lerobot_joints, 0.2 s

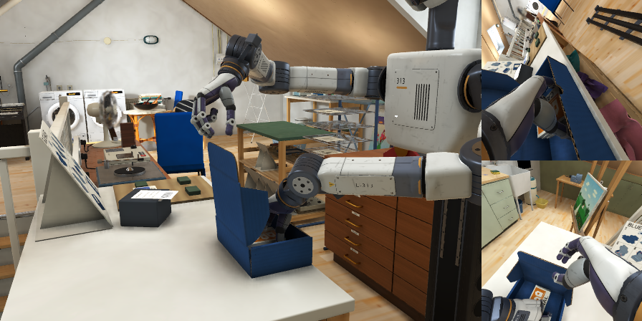R joints 94 18 -79 72 72 -63 64, 696 31 1135, -1 43 -90, 100 2 0, 27, tips 15 25 125, 23 68 125, 6 68 125, -10 40 67, -21 39 59. L joints 64 34 -77 84 90 -48 -56, 596 66 863, 27 -4 -96, 0 100 -4, 96, tips 14 13 122, 24 -106 124, 6 -106 125, -10 -40 66, -22 -39 59. Torso joints 708. Base. Camera 973 883 1264, -35 -91 -22, -93 36 -3
{"right_j1.pos": 93.6, "right_j2.pos": 18.1, "right_j3.pos": -78.9, "right_j4.pos": 72.1, "right_j5.pos": 71.6, "right_j6.pos": -62.5, "right_j7.pos": 64.5, "right_grip.pos": 29, "right_thumb_x.pos": 15.4, "right_thumb_y.pos": 25.5, "right_thumb_z.pos": 124.7, "right_index_x.pos": 23.2, "right_index_y.pos": 68.0, "right_index_z.pos": 125.1, "right_middle_x.pos": 6.4, "right_middle_y.pos": 67.9, "right_middle_z.pos": 124.9, "right_ring_x.pos": -9.8, "right_ring_y.pos": 40.1, "right_ring_z.pos": 66.6, "right_little_x.pos": -21.0, "right_little_y.pos": 39.1, "right_little_z.pos": 59.4, "left_j1.pos": 63.6, "left_j2.pos": 34.2, "left_j3.pos": -77.0, "left_j4.pos": 83.7, "left_j5.pos": 89.7, "left_j6.pos": -48.1, "left_j7.pos": -55.6, "left_grip.pos": 100, "left_thumb_x.pos": 13.6, "left_thumb_y.pos": 12.8, "left_thumb_z.pos": 121.5, "left_index_x.pos": 23.6, "left_index_y.pos": -106.0, "left_index_z.pos": 123.9, "left_middle_x.pos": 6.1, "left_middle_y.pos": -106.2, "left_middle_z.pos": 125.2, "left_ring_x.pos": -9.8, "left_ring_y.pos": -40.2, "left_ring_z.pos": 66.1, "left_little_x.pos": -21.5, "left_little_y.pos": -39.2, "left_little_z.pos": 59.5, "t1.pos": 708.4, "forward.pos": 0.0, "left.pos": 0.0, "turn_left.pos": 0.0}

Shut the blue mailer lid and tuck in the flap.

{"right_j1.pos": 93.6, "right_j2.pos": 17.0, "right_j3.pos": -79.5, "right_j4.pos": 70.0, "right_j5.pos": 71.7, "right_j6.pos": -61.3, "right_j7.pos": 64.2, "right_grip.pos": 29, "right_thumb_x.pos": 15.5, "right_thumb_y.pos": 25.1, "right_thumb_z.pos": 124.8, "right_index_x.pos": 23.2, "right_index_y.pos": 68.1, "right_index_z.pos": 125.1, "right_middle_x.pos": 6.3, "right_middle_y.pos": 67.9, "right_middle_z.pos": 124.8, "right_ring_x.pos": -10.7, "right_ring_y.pos": 40.2, "right_ring_z.pos": 66.0, "right_little_x.pos": -20.7, "right_little_y.pos": 39.2, "right_little_z.pos": 59.3, "left_j1.pos": 63.4, "left_j2.pos": 33.3, "left_j3.pos": -78.3, "left_j4.pos": 82.2, "left_j5.pos": 88.2, "left_j6.pos": -48.4, "left_j7.pos": -55.2, "left_grip.pos": 93, "left_thumb_x.pos": 17.6, "left_thumb_y.pos": 7.8, "left_thumb_z.pos": 122.5, "left_index_x.pos": 25.3, "left_index_y.pos": -91.5, "left_index_z.pos": 127.4, "left_middle_x.pos": 5.8, "left_middle_y.pos": -106.6, "left_middle_z.pos": 125.9, "left_ring_x.pos": -9.8, "left_ring_y.pos": -40.2, "left_ring_z.pos": 65.9, "left_little_x.pos": -21.5, "left_little_y.pos": -39.6, "left_little_z.pos": 59.6, "t1.pos": 708.2, "forward.pos": 0.0, "left.pos": -0.1, "turn_left.pos": 0.0}
